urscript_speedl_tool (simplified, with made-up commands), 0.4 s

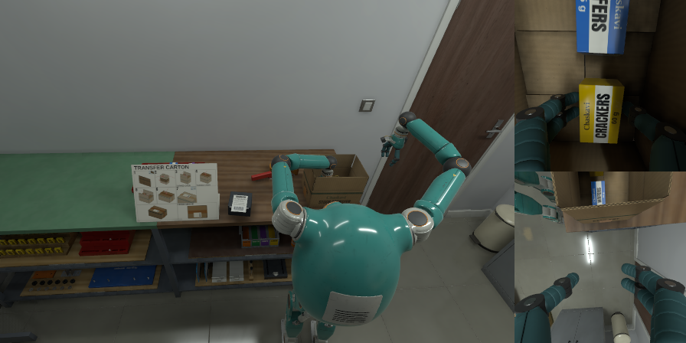R 718 842 1096, -1 100 0, -5 0 100, 60, tips 0 -39 146, 12 38 146, -12 38 146. L 414 1102 1081, 0 100 0, 4 0 -100, 58, tips 0 38 146, 12 -37 146, -12 -37 146. Base. Camera 1135, 3 66 75, 100 -4 0

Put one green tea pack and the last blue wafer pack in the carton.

right: speedl(in_tool([0.000, 0.000, 0.000, 0.00, 0.00, 0.00]), a=5)
right: rq_move(132)
right: set_thumb([0.000, 0.000, 0.000])
right: set_index([0.000, 0.000, 0.000])
right: set_middle([0.000, 0.000, 0.000])
left: speedl(in_tool([0.001, 0.000, -0.160, 0.00, 0.00, 0.00]), a=5)
left: rq_move(136)
left: set_thumb([0.000, 0.000, 0.000])
left: set_index([0.000, 0.000, 0.000])
left: set_middle([0.000, 0.000, 0.000])
set_base([0.000, 0.000, 0.000])
